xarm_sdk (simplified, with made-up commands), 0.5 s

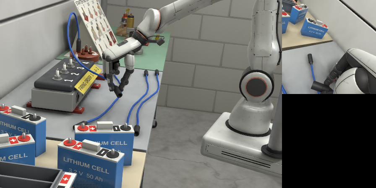R 549 181 123, 4 6 -100, 69 72 7, 8, tips 20 41 177, 23 77 179, 9 64 89, -14 60 80, -31 59 72. Base. Camera -115 1384 592, 39 -86 -34, -89 -44 9
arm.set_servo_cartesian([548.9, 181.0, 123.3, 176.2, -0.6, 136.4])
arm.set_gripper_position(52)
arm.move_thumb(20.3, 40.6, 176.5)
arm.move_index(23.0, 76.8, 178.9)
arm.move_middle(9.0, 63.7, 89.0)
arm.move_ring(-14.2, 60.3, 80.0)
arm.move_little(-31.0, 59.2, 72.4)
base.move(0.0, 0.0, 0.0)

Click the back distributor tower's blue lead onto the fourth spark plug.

arm.set_servo_cartesian([617.8, 134.8, 171.9, 171.0, 20.0, 136.7])
arm.set_gripper_position(0)
arm.move_thumb(24.9, 80.3, 162.4)
arm.move_index(30.6, 38.6, 160.3)
arm.move_middle(9.0, 63.7, 88.7)
arm.move_ring(-14.8, 60.0, 80.4)
arm.move_little(-30.3, 58.8, 72.8)
base.move(-0.1, -0.1, 0.0)
